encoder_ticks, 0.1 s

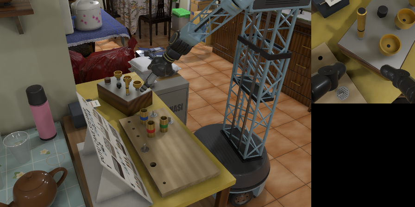R joints -71 83 -42 122 162 21 18, 605 135 966, 51 -29 -81, -48 -88 1, 56, tips 0 -40 176, 30 125 157, 0 39 178, -30 124 157. Torso joints 848. Camera 827 1240 1595, -20 -81 -55, -97 24 -1
1244,2988,1565,3432,3895,2282,2256,56,0,-40,176,30,125,157,0,39,178,-30,124,157,848

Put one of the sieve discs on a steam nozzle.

1196,3009,1576,3385,3921,2160,2371,56,0,-40,176,30,125,157,0,39,178,-30,124,157,849
